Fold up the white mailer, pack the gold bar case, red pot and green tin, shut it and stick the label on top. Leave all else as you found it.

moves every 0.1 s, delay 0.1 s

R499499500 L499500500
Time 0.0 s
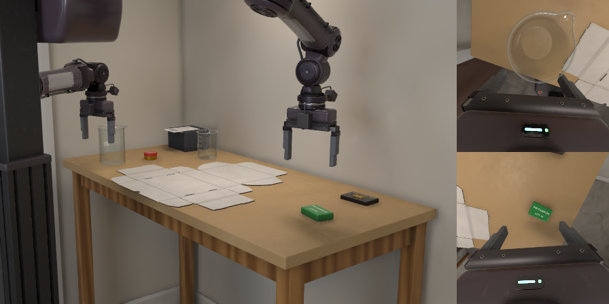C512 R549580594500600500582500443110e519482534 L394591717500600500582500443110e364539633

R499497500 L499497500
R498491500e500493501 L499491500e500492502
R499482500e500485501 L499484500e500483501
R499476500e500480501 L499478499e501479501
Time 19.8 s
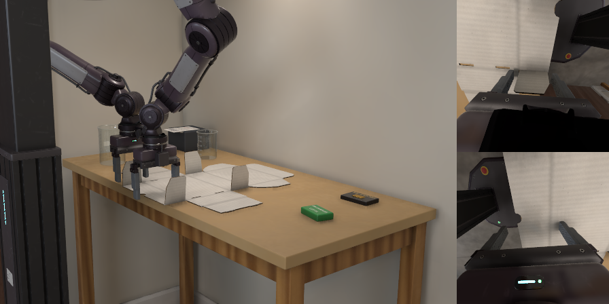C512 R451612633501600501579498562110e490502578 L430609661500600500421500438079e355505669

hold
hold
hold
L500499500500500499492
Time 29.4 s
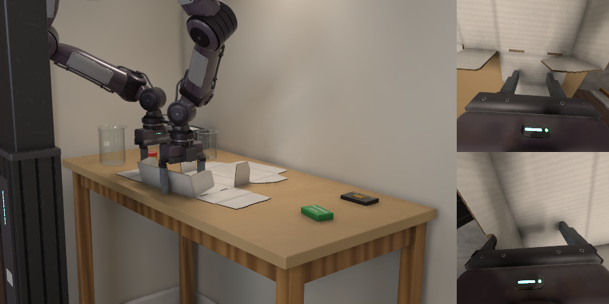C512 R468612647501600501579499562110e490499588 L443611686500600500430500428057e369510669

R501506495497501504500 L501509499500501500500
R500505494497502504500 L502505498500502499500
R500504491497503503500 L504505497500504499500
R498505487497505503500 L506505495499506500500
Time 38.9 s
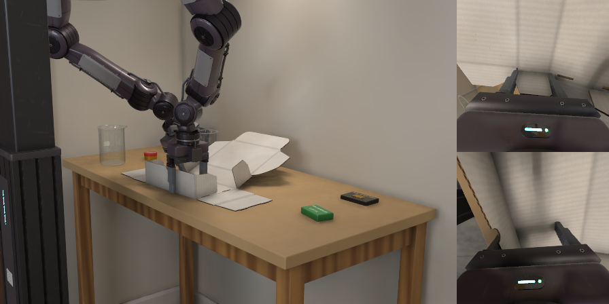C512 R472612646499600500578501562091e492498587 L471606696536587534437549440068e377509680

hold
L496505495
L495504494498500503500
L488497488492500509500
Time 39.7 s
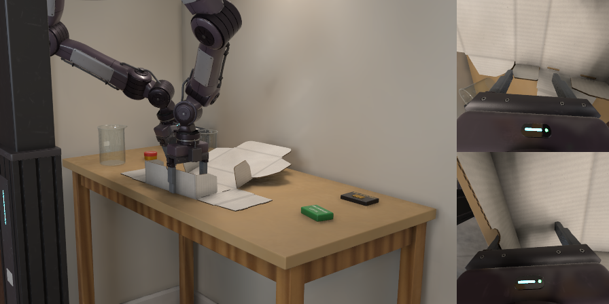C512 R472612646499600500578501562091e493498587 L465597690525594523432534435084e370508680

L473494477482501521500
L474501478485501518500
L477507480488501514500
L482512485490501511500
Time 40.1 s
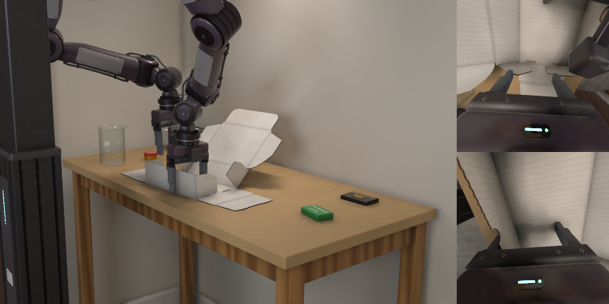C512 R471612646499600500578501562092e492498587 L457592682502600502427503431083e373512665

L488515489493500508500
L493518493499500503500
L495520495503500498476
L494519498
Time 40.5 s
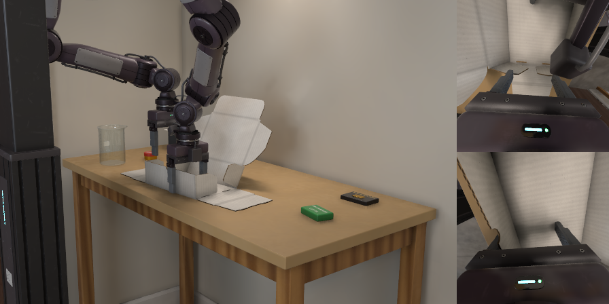C512 R471612646499600501578501562092e492498587 L454593678501600500428501431082e373513661

L495517500498501503500
hold
hold
L498510501
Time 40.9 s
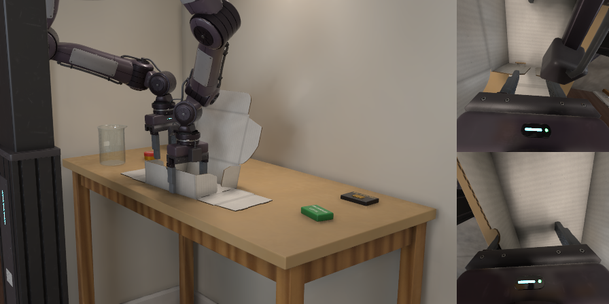C512 R471612646499600501578501562092e492498587 L453595677503600502427503432057e369512664

hold
hold
L498510502497499505484
L498511501495499507500
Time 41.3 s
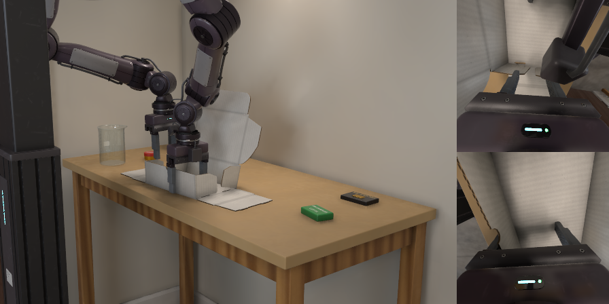C512 R471612646499600501578501562092e492498587 L453595677502600501427502432057e370512664

L497512501493500509500
L497513501492500509500
L498513501492499509500
L498510500494499507500
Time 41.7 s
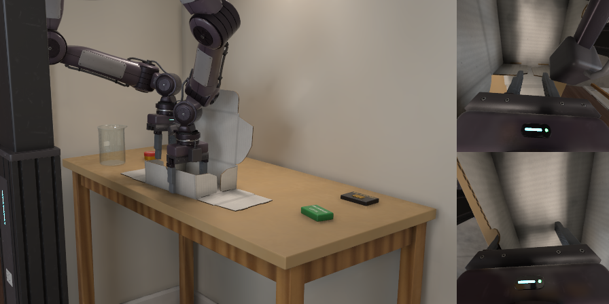C512 R471612646499600501578501562092e492498587 L452597677492599492427489432039e376513659

L499508501496499505500
L500508501
L500509502501499499500
L500510502503500497500
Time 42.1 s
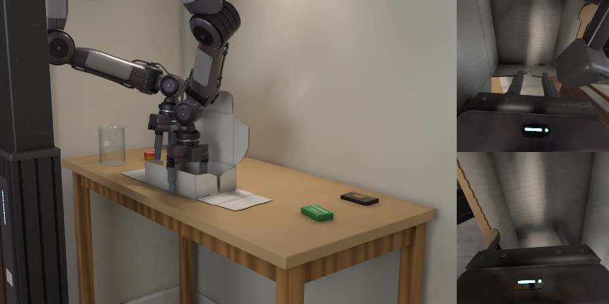C512 R471612646499600501578501562092e492498587 L452597676488599489428483433038e382514656

L500510501502500498500
hold
L500510501500499500500
hold
hold
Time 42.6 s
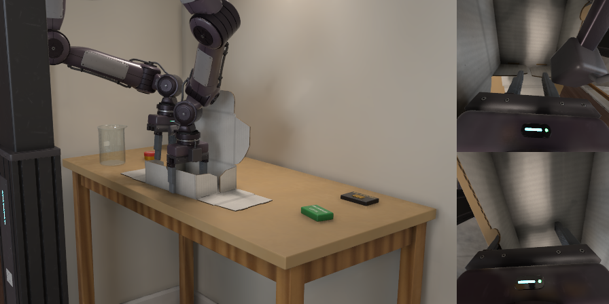C512 R472612646499600500578501562091e492498587 L452597676491599492428488432039e378514658

R499493489
R499475487
R501452495
R504443495498503501460
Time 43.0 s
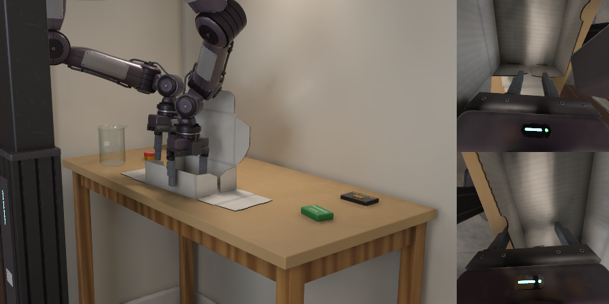C512 R471604642496600497578505562091e495497584 L452597677491599492428488432039e378514658

R516458488499513500460
R529481479499525500460
R537498474499531499500e512494465
R540505474500533499460e509494466 L499510501500500500506
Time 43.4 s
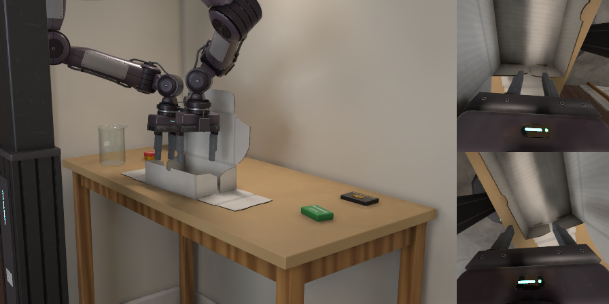C512 R480590636496600497592505540075e503493573 L452597676491599492428488432039e378514658

R540508474500533499460
R539508474500533498460
R539508475500533498460 L500510501
R539508475500533499462
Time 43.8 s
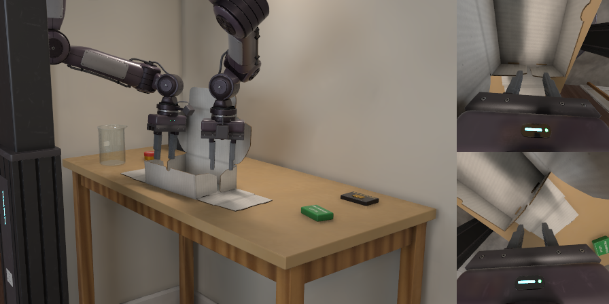C512 R500593623497600500599502484024e506491556 L452597676491599492428488432042e378513658

R539509475500533499500
R539510475500532498500
R538517477500531498500
R532525480500527499500
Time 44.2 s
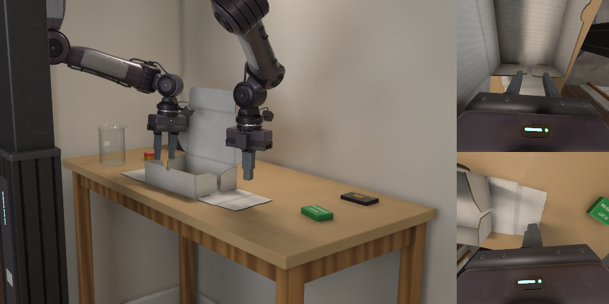C512 R515597613499600500583501444000e505490549 L452597676491599492428488432042e378513658

R520530489500517499500
R508530497499507499500e496508514
R501519501
R500506502500500500500
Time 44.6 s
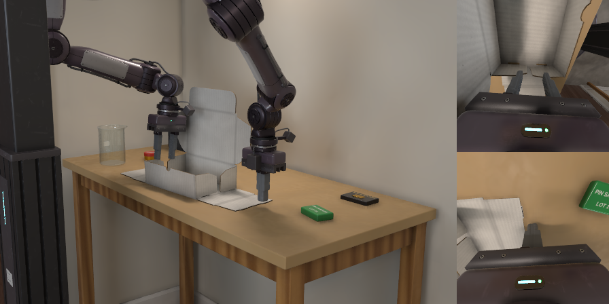C512 R522609608500600500568500427000e503493551 L452597676491599492428488432042e378514658

hold
hold
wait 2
R500500502
R501501504
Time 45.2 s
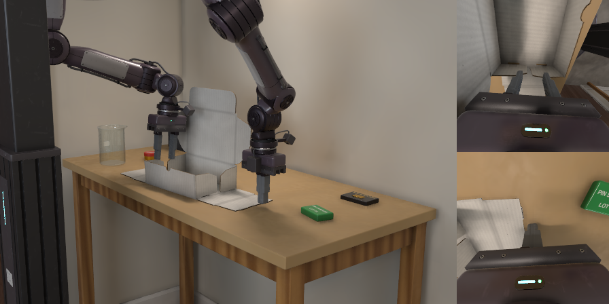C512 R522610608500600500568500427000e503493552 L452597676491599492428488432042e378514658

hold
hold
hold
R498506503
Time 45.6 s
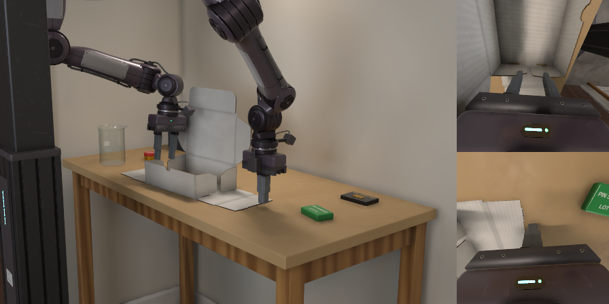C512 R522610608500600500568500427000e503494553 L452597676491599492428488432042e378514658

R497511504
R495509507
R495503508
R495500507
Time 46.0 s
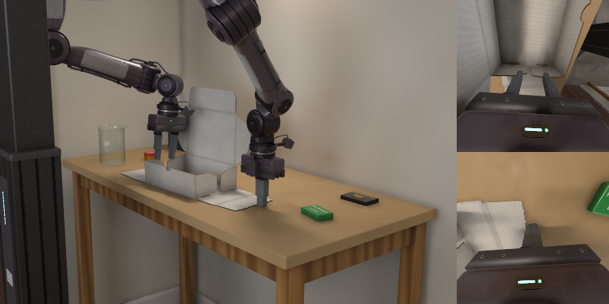C512 R521613610500600500568500427000e502495555 L452597676491599492428488432042e378514658

R496497505
R497491504
R496486506
R494483508
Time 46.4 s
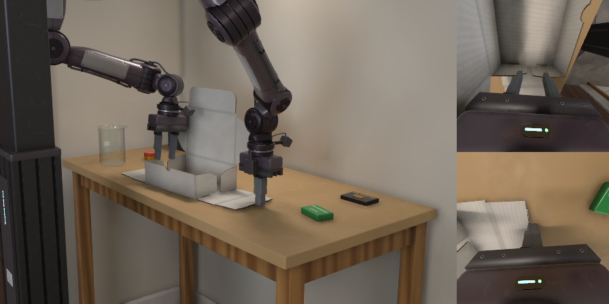C512 R520611611501600500568499427000e502495554 L452597676491599492428488432042e378514658

R492482510
R490483513
R488485515
R486486517
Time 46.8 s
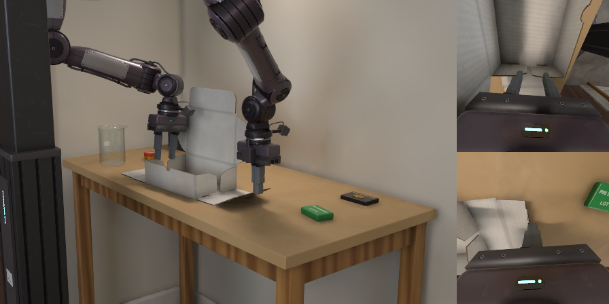C512 R519604612501600499568499427000e503493552 L452597676491599492428488432042e378514658

R484489519
R481492522
R478497524
R481503522504500503500
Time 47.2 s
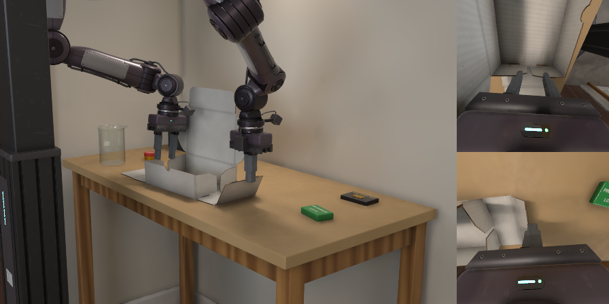C512 R513598618501600499568499427000e503494553 L452597676491599492428488432042e378514658

R485509519506500506500
R501516513508500508500
R517522507509500509500
R524525506509500508500
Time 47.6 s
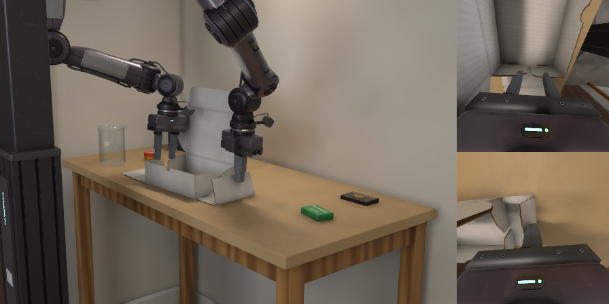C512 R508602626493599507568510428000e501496556 L452597676491599492428488432042e378514658

R520524508508500506500
R509517509504500503500
R499508508502500501500
R496495507504501499500e502498489
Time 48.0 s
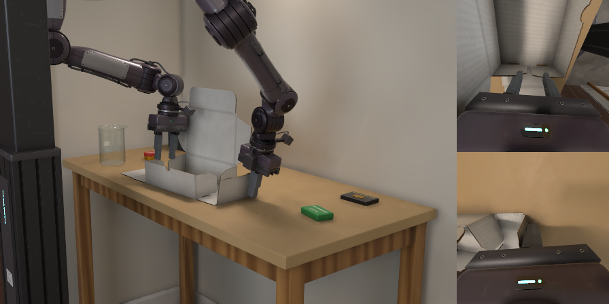C512 R516611628484597518566524429000e500497565 L452597676491599492428488432042e378514658

R494486505507502497500
R492479507510503495500
R489477510511503493500
R485475515511504491500
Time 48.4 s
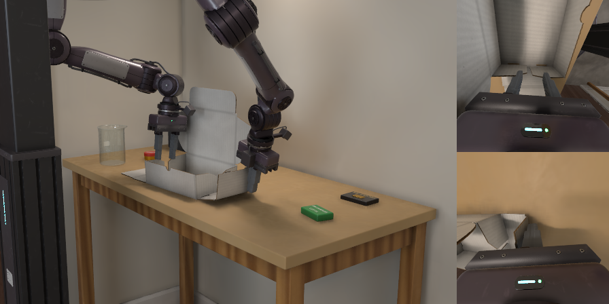C512 R515607629489596527566527430000e500496555 L452597676491599492428488432042e378514658

R481474518511504490525
R482478517511504491500
R485485512510504491540
R488492509509503492540
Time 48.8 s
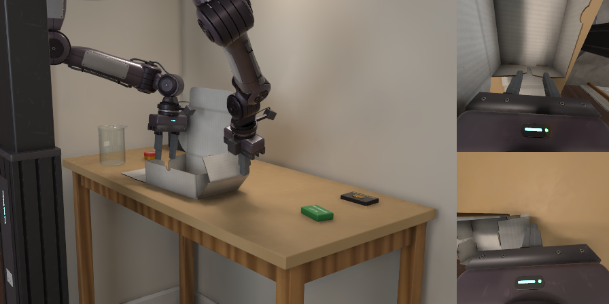C512 R510596635505590542566529430000e497495541 L452597676491599492428488432042e378514658

R488496509508503493540
R485499513506503493533
R481501517505503494500
R477503522504502494500
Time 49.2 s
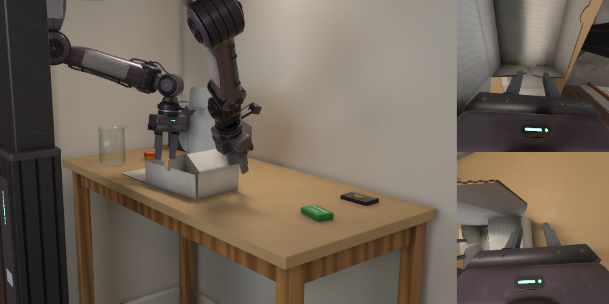C512 R505594640520582553566529430054e491498538 L452597676491599492428488432043e378514658

R474507524501501492500e487515520
R482513516497502487500
R493518506494502483500
R500525498492502484500
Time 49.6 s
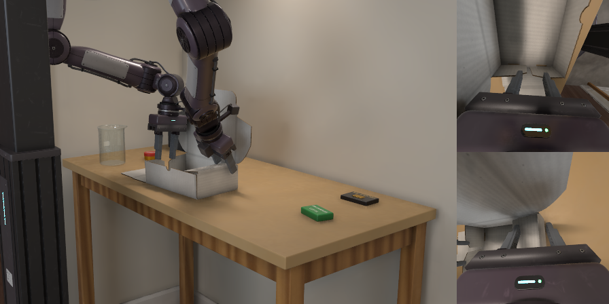C512 R498596647532578554567522429055e487503544 L453597676492599492428488432043e378513658

R504527494491501485500
R509519488488500487500
R511506487489501490460
R508498493494501494460
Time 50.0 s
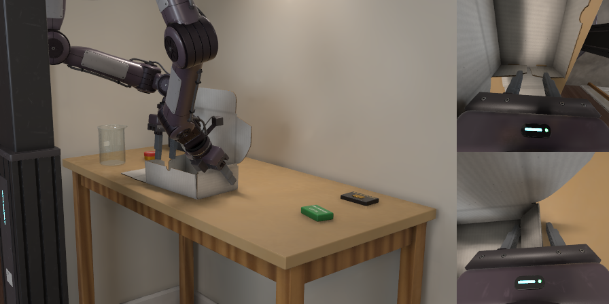C512 R499605645549575544569497428055e481508554 L452597676492599492427488432042e378514658

R503500496497500498460
R503501497498501500460
hold
hold
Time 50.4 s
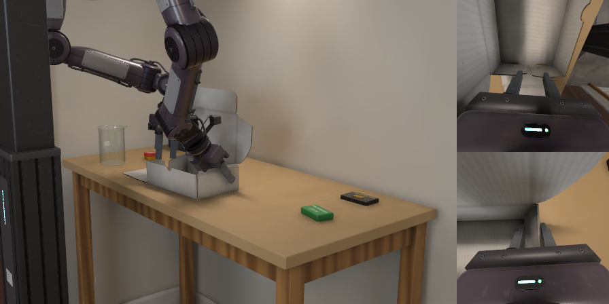C512 R500605644553575540569490428026e481508555 L453597677492599492427489432043e378513658

hold
R501501500499501498494
R501502500
R501507500
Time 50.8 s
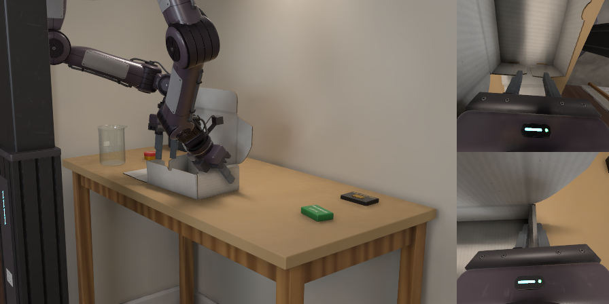C512 R501605643552575541569491428016e481508554 L453597677492599492428489432043e378513658

R501513500
R500517501
R499518501
R498517501498499499503
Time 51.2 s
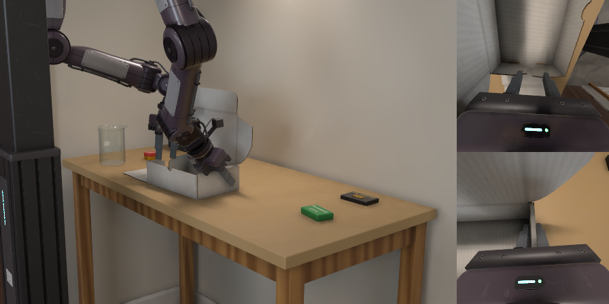C512 R501607643553574540568491427014e480508556 L453597677492599493428489432043e378513659

R499515502499499499500
R499513502
hold
hold
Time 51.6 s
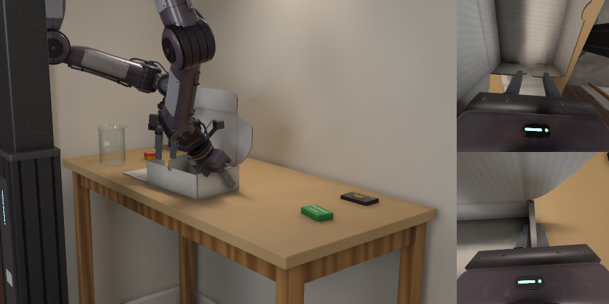C512 R501608643552576538568491427017e480508556 L453597677492599493428489432043e379513659

hold
hold
hold
R500507505505501499500e499501505 L494497500
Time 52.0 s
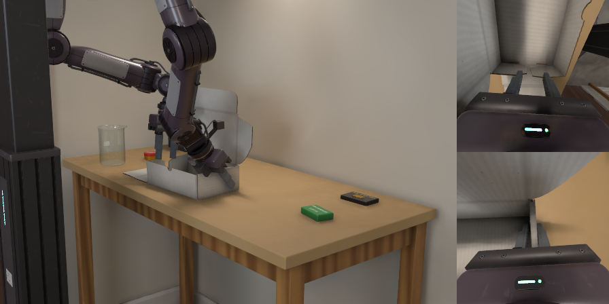C512 R501608643551577538568490428017e480508556 L453597677492599493428489432043e379513659

R501503506507501502491e501500500 L492483502499498501460
R501501506508501502500e499500500 L490479510500489501460
R500500503506501501500 L485484516501479501460
R499500501 L483495519502472500460
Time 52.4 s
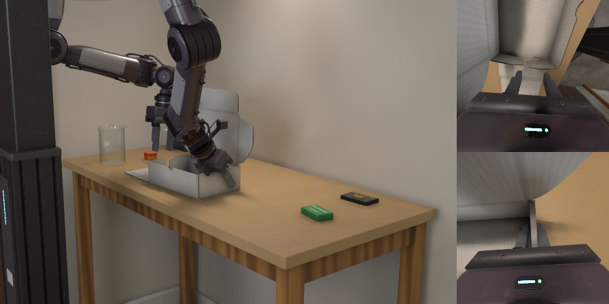C512 R501608645548577543568498427012e481508554 L449590680492599491436488424042e376514653

R499501500503501498500 L483503521503470500465
L484506522503470500500
R498502500501501498497 L484507522503470500500
L485507522503470500500
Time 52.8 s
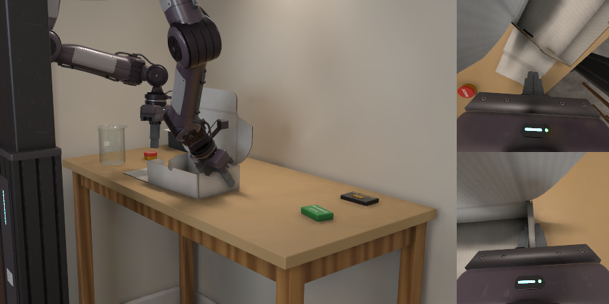C512 R501607645547576544568500427009e482507554 L442591689496600492476492403000e373513649

L485507522503470500500
L484507521503470500500
L484507522503470500500
R498502500502500499500 L485507522503470500500
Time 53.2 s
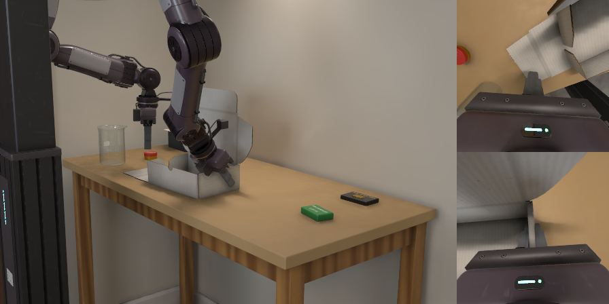C512 R501607645547577543568499427009e482507554 L436594699498600495521495402000e372512646

L486508522503470500500
L486517520503472500500
L488526517503476500500
L492530509502486500500
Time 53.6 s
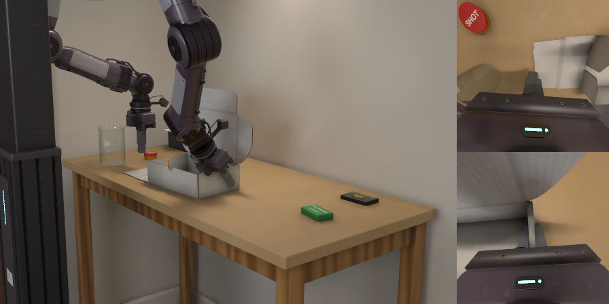C512 R501607645547577544568500427009e482507554 L430600709500600499561499421000e374512646

L498527503501495500500
L499516500
hold
hold
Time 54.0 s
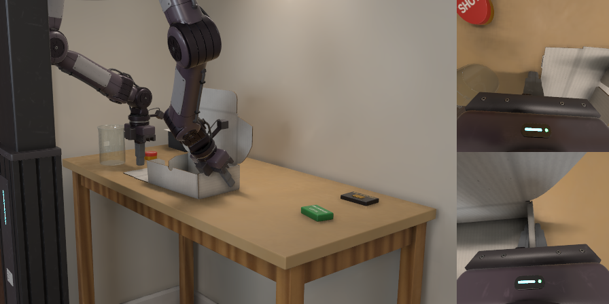C512 R501607645547577544568500427009e482507554 L429610710500600500568500427000e377513649

hold
L500500499
Le496500505
Le491499511
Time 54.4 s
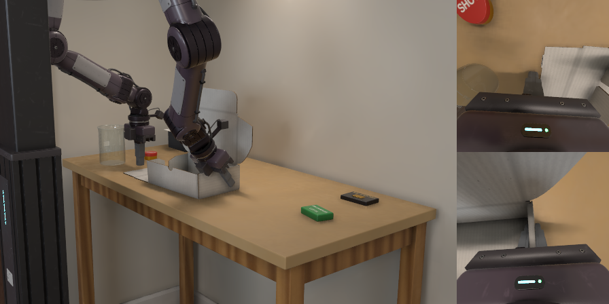C512 R501607645547577544568500427009e482507554 L429610710500600500568500426000e376513649

Le488499515
Le488498517
Le490498517
L500505499
